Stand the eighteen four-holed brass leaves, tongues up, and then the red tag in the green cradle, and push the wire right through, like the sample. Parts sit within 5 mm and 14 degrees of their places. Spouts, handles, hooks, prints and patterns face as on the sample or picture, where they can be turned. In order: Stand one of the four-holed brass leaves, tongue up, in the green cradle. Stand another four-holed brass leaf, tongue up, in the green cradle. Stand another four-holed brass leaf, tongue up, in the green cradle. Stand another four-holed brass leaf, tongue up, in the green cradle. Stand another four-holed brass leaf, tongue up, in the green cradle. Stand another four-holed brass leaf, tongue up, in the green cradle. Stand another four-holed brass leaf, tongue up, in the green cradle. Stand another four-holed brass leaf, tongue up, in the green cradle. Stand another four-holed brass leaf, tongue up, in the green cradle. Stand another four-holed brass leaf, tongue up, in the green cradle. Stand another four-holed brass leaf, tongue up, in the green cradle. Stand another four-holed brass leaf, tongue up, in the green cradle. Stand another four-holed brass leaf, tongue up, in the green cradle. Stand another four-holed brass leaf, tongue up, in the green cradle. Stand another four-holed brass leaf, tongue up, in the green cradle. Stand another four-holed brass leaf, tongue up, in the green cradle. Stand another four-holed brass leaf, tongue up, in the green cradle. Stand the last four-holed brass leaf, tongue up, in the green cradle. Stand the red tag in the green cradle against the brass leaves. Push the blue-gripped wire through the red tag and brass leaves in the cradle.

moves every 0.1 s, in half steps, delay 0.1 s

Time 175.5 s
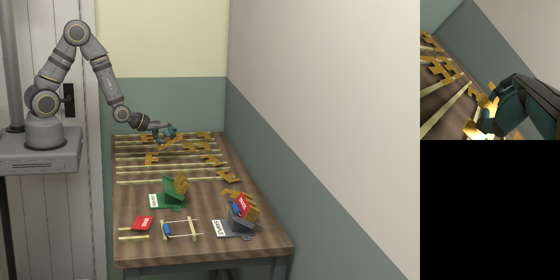C521 R470676689545589509587454517010t514523591i515554592m506537553e391577683

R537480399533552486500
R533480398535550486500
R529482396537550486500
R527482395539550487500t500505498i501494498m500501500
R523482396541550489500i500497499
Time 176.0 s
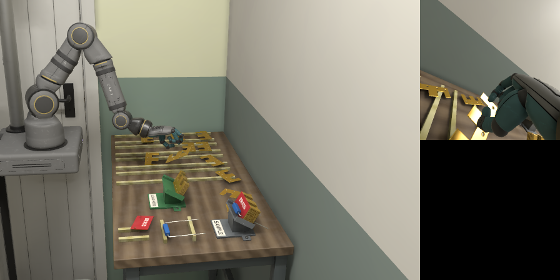C521 R478672666557581511580448470004t514526589i515549590m506537553e396579679

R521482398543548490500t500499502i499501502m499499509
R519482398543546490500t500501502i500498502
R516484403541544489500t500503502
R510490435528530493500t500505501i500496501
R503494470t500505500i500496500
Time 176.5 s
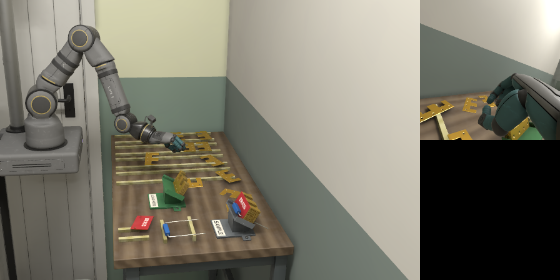C521 R483668644568572513557459429000t514529590i516547592m505536561e399580673

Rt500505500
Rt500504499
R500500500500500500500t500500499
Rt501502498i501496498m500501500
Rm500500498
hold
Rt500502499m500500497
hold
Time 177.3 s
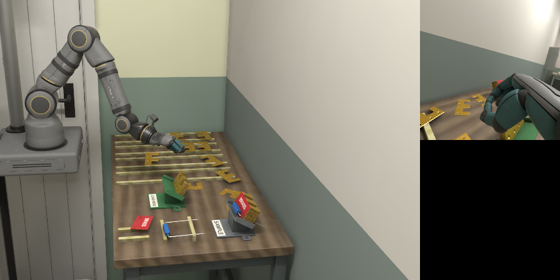C521 R484667640570570513551463423000t515534590i516543592m505536559e399580672

hold
Rm500500499
hold
R502502500498498502500t500499500i500501499
R502504500495496503500t500492501i499510500m500500502
R504510501488490510500t499486500i498516500m500500504
R506518501481482517500t499486500i498515500m500500504
R511532504470470529500t499491500
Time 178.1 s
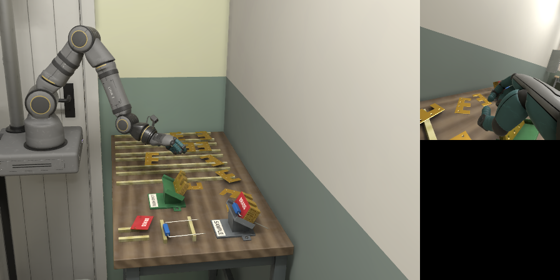C521 R484668640567573513556461426008t514524591i515554592m505536560e399580672

R513544506461458537500t500496500i499504500
R517554509457448545500
R517558509457442547500
R515558509463442546500
R513556508470446543500
